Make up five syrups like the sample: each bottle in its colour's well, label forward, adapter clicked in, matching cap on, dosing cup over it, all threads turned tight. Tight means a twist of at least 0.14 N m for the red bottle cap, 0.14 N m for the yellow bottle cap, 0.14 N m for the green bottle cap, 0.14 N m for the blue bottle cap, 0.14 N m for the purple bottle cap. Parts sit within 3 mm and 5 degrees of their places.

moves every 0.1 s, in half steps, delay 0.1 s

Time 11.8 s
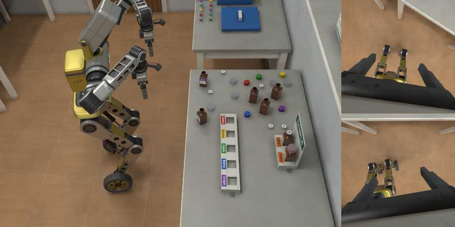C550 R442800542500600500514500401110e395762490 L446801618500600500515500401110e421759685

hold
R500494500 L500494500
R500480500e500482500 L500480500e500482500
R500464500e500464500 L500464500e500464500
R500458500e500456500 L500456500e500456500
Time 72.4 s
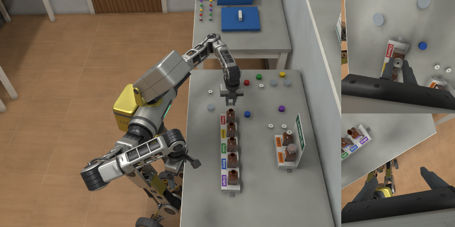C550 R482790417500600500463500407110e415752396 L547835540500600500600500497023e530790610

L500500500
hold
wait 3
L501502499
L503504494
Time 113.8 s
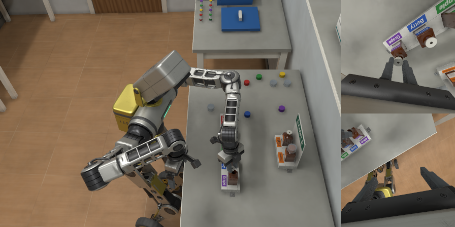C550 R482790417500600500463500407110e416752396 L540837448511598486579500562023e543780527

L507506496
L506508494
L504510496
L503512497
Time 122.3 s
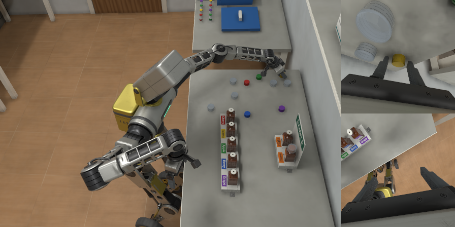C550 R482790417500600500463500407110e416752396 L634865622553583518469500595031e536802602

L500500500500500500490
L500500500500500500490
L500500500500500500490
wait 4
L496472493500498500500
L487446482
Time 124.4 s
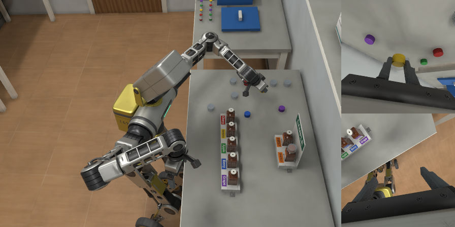C550 R482790418500600500463500407110e416752396 L591843568547582532442501582031e528790612

L417482399500480503500
L417480399500482503500
L418480398500482503500e559472415
L417482396500482503500e555452395
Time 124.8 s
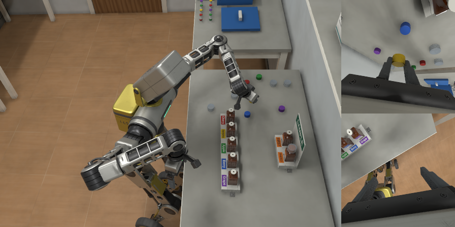C550 R482790418500600500463500407110e416752396 L573838547542583538432501573031e539785597

L417480396500484503500e543426382
L417480399500484503500e526410371
L417480399500484503500e508408363
L417482399500486503500e489408360
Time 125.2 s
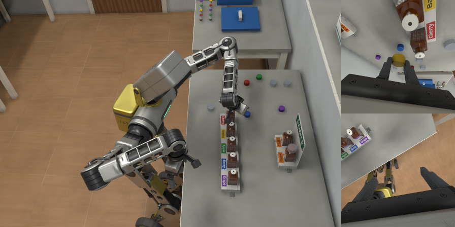C550 R482790417500600500463500407110e416752396 L556834526537583543423500564031e545768571

L426488407499490501500e479432373
L443500430499492501500
L464508457
L484508479
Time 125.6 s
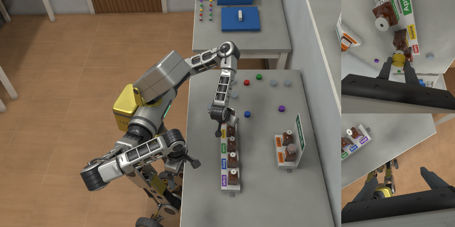C550 R482790417500600500463500407110e416752396 L543833511534583545420500560031e543760550

hold
L499502499500500500500
hold
L500500500
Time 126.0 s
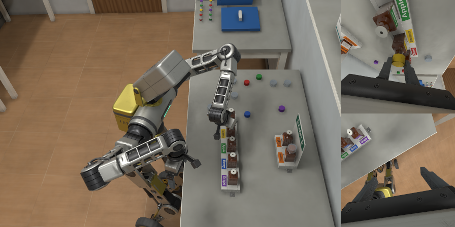C550 R482790417500600500463500407110e416752396 L543833510533583545420500560031e543760549

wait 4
L501500501
L504502504
L506504508
L507506510
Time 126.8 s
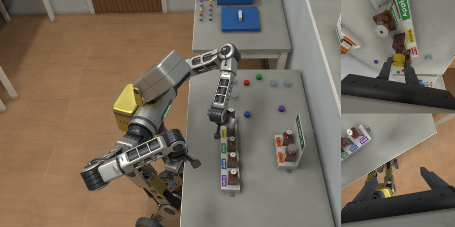C550 R482790417500600500463500407110e415752396 L544834511534583545420500560031e543760550

L506506508
L506504508
L506504508
L506504508
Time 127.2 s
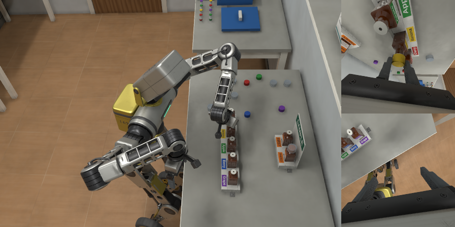C550 R482790417500600500463500407110e415752396 L545834512533583545420500560031e543761552

L506506508
L506504508
L506504508
L506504508
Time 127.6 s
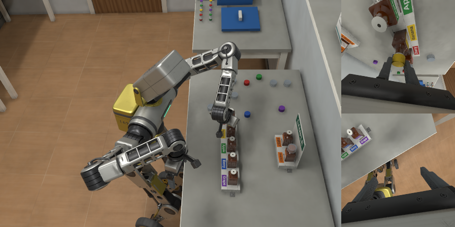C550 R482790417500600500463500407110e415752396 L546836514533583545420500560031e544761554

L504506507
L503508506
L503510503
L501510501
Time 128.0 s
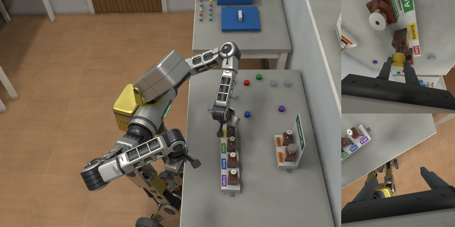C550 R482790417500600500463500407110e415752396 L547837516533583545420500560031e544762555

L501510501
L500512500
L500512500
L500500500
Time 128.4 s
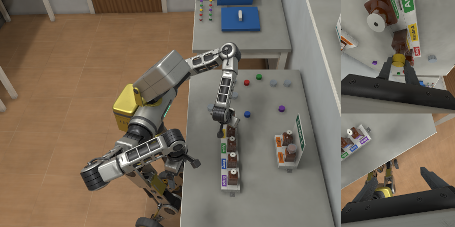C550 R482790418500600500463500407110e416752396 L547838516534582545420500560031e545763554

hold
hold
hold
hold
hold
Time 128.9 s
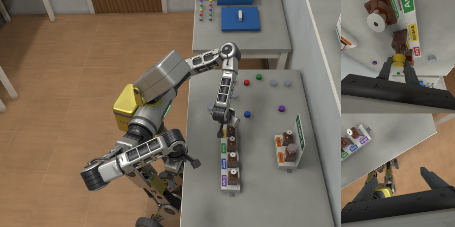C550 R482790417500600500463500407110e415752396 L547838516533583545420500560031e545763555

L499484499
L497470497
L493472490
L486484480
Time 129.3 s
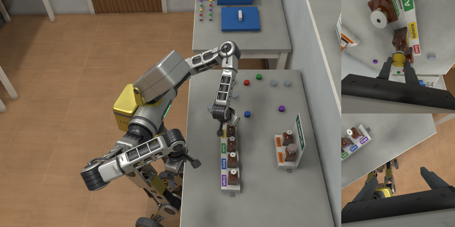C550 R482790418500600500463500407110e416752396 L546834515533583545420500560031e543761555

L481492473
L481498473e490486465
L487500485
L496500493
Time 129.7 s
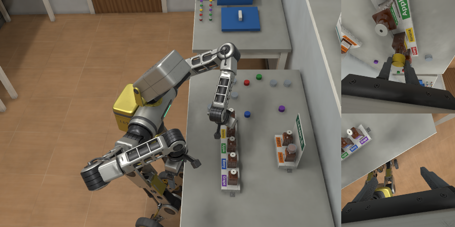C550 R482790417500600500463500407110e416752396 L543833510534583545420500560031e542759550

hold
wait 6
L500500503
L503502506
L506504508
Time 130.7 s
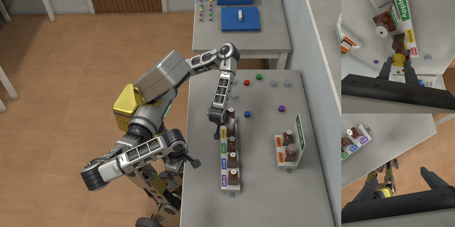C550 R482790417500600500463500407110e415752396 L543833510533583545420500560031e542759549

L506506508
L506506508
L506504508
L506504508
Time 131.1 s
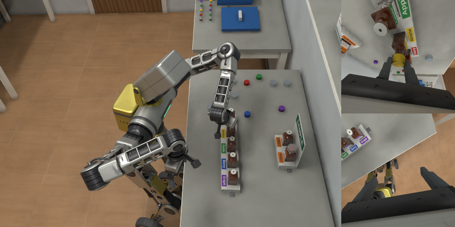C550 R482790417500600500463500407110e415752396 L544834512533583545420500560031e542759551

L506504508
L506506508
L506506508
L507504510
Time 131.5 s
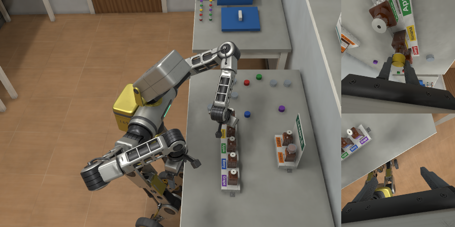C550 R482790417500600500463500407110e415752396 L545835514533583545420500560031e543760553

L506504508
L506506506
L504508504
L503510503
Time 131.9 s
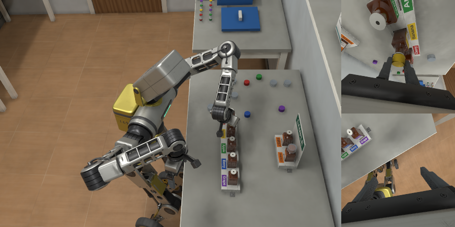C550 R482790417500600500463500407110e415752396 L547837515533583545420500560031e543760554

L500512503
L499512501
L500512500
L500510500
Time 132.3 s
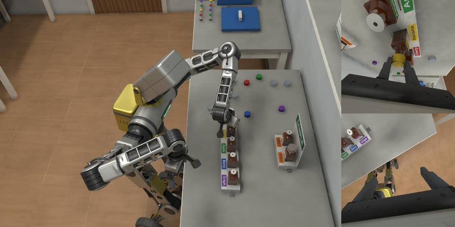C550 R482790417500600500463500407110e415752396 L547839516533583545420500560031e544762554

L500510500
L500508500
hold
hold
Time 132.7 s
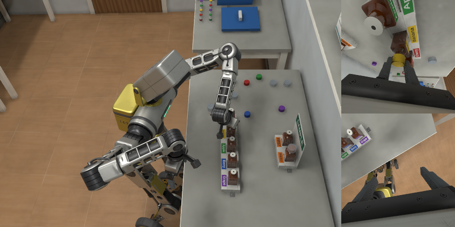C550 R482790417500600500463500407110e415752396 L547840516534583545420500560031e544762553

L500500500500500500500
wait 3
L500500500500500500515
hold
hold
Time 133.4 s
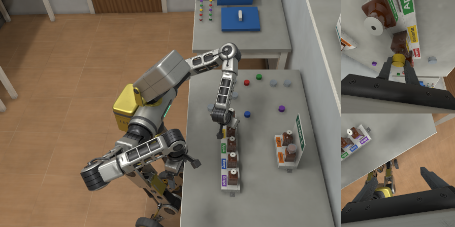C550 R482790417500600500463500407110e416752396 L547840516534583545420500560046e544762553

hold
L500500500499500501500
L500500500486490511500
L500498500468478522500
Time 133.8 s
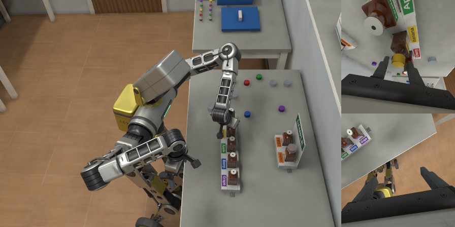C550 R482790417500600500463500407110e415752396 L547840516530585543418500557046e545763556

L499500501456472527500
L497502497452472526500
L496504496452470523500
L497506494454470519500
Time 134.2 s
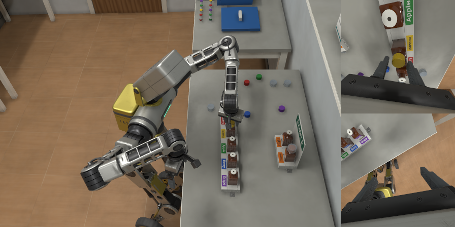C550 R482790417500600500463500407110e415752396 L546841515506599515408500539046e544769577

L500504497466480512500
L500502500487492504460
L499500499499500501460
L500500497500500500460
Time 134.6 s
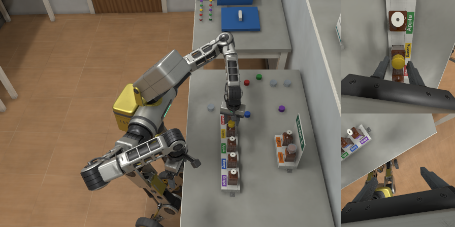C550 R482790417500600500463500407110e415752396 L546841515500600500405500530046e543772585

L500500500500500500500
hold
hold
L500500500500500500465
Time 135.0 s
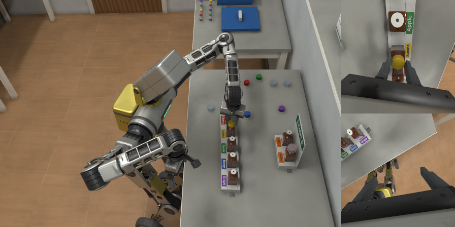C550 R482790417500600500463500407110e415752396 L546841515500600500405500530031e543772585

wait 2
L500502500
L500504500500504500500
L500506500500536500500
L500506500500580500500e501504499
L500506500500606500500
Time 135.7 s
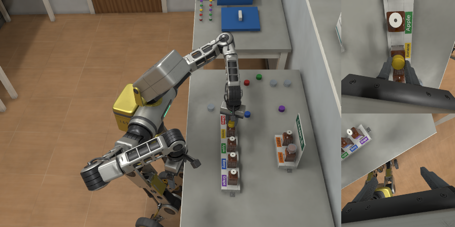C550 R482790417500600500463500407110e416752396 L546841515500600500412500547031e543773585

L500506500500612500500
L500506500500612500500
L499506501500612500500e501508504
L499506501500612500500
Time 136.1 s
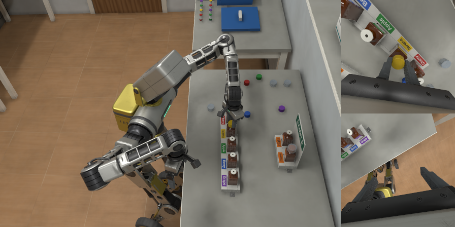C550 R482790417500600500463500407110e415752396 L546841515500600500464500593031e543775586

L499506501500612500500
L499506501500612503500
L499506501500612503500e501508501
L499506501500612500500
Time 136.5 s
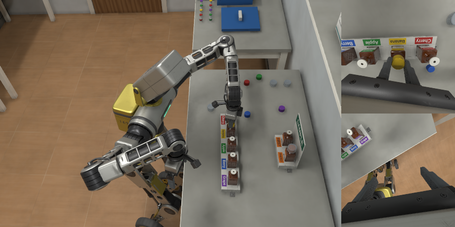C550 R482790417500600500463500407110e415752396 L546841515500600500552500585031e544777586

L499506501500612500500
L500506503501612501500
L500506503501612501500e501508501
L500506503501612501500
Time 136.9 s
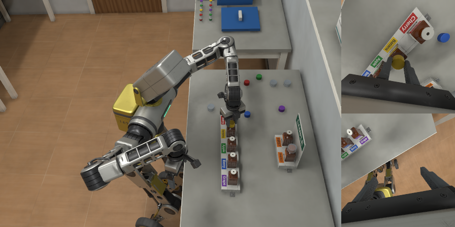C550 R482790417500600500463500407110e415752396 L546841515500600500598500521031e544778586

L500506503501612501500
L500506503501612501500e501508501
L500506503501612501500
L500506503501612501500
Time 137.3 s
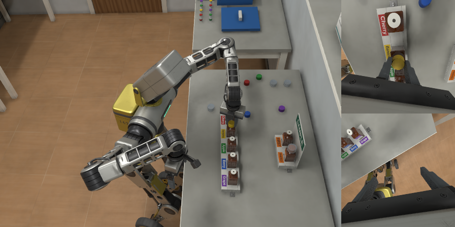C550 R482790417500600500463500407110e415752396 L546842514500600500587500451031e544780586

L500506503501612501500e501506501
L500506503501612501500
L500506503501612501500
L501506501501612501500
